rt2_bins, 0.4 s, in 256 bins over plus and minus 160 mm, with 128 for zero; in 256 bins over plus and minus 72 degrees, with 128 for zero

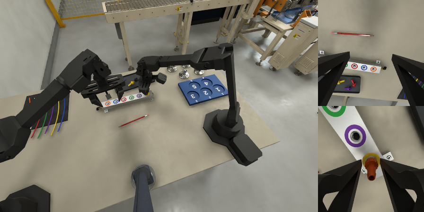R 415 -170 49, 0 0 -100, 85 -53 0, 29. L 290 23 211, 0 4 -100, -6 100 4, 66. Camera -94 -29 657, 52 -23 -82, -40 -92 0

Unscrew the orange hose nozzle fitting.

0 128 128 128 128 128 119 158 128 128 128 128 128 128 0
